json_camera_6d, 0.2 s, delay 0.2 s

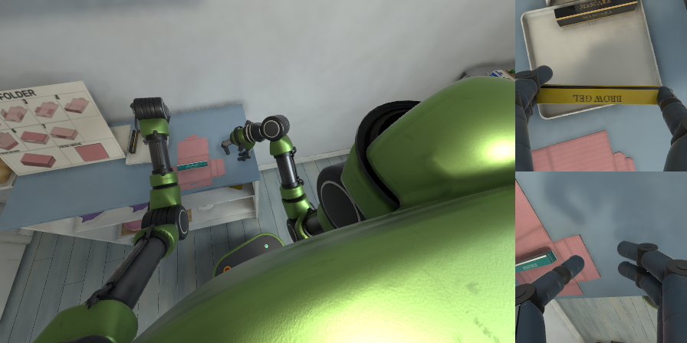R -93 -70 726, -37 38 85, 92 28 28, 33, tips 0 -26 145, 12 24 147, -12 24 147. L -426 -165 754, -52 36 78, 13 -86 49, 110, tips 0 65 147, 12 -56 150, -12 -69 147. Base. Camera 673, 0 -46 -89
{"right": {"position": [-0.093, -0.070, 0.726], "rotation": [0.133, -0.879, 0.457, 0.919, 0.282, 0.276], "gripper": 0.033, "thumb": [0.000, -0.026, 0.145], "index": [0.012, 0.024, 0.147], "middle": [-0.012, 0.024, 0.147]}, "left": {"position": [-0.426, -0.165, 0.754], "rotation": [-0.846, -0.357, -0.396, 0.134, -0.861, 0.491], "gripper": 0.110, "thumb": [0.000, 0.065, 0.147], "index": [0.012, -0.056, 0.150], "middle": [-0.012, -0.069, 0.147]}, "base": [0.000, 0.000, 0.000]}

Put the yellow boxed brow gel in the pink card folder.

{"right": {"position": [-0.093, -0.070, 0.726], "rotation": [0.133, -0.880, 0.456, 0.919, 0.282, 0.275], "gripper": 0.033, "thumb": [0.000, -0.025, 0.145], "index": [0.012, 0.024, 0.147], "middle": [-0.012, 0.024, 0.147]}, "left": {"position": [-0.371, -0.130, 0.717], "rotation": [-0.740, -0.622, -0.257, 0.480, -0.755, 0.447], "gripper": 0.093, "thumb": [0.000, 0.052, 0.149], "index": [0.012, -0.053, 0.150], "middle": [-0.012, -0.049, 0.150]}, "base": [0.000, 0.000, 0.000]}
